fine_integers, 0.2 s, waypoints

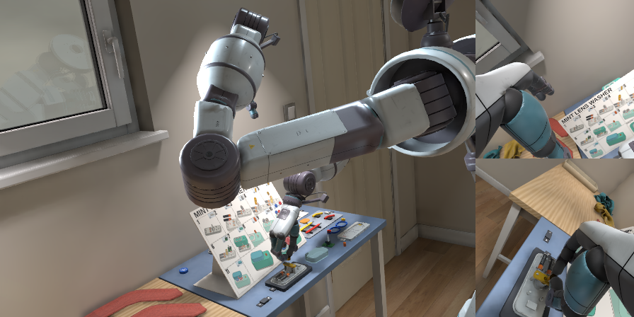R 498 173 64, 5 5 -100, 2 100 5, 0, tips 24 43 133, 27 69 135, 9 55 81. L 536 272 560, 0 0 -100, -100 0 0, 119, tips 22 14 152, 30 -130 154, 6 -130 154. Base. Camera -348 1169 740, 69 -69 -24, -72 -68 -14
49783,17318,6388,301,30926,776,0,2414,4263,13322,2742,6885,13544,896,5503,8077,53609,27231,55960,22204,-22205,-6,11900,2151,1365,15190,2990,-12961,15359,581,-13012,15448,0,0,0

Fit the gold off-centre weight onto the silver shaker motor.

49236,17629,6288,298,30910,780,0,2446,4631,13142,2842,6484,13344,896,5505,8067,53582,27233,55985,22205,-22207,0,11900,2151,1365,15190,2990,-12961,15359,581,-13012,15448,-8,-5,-2
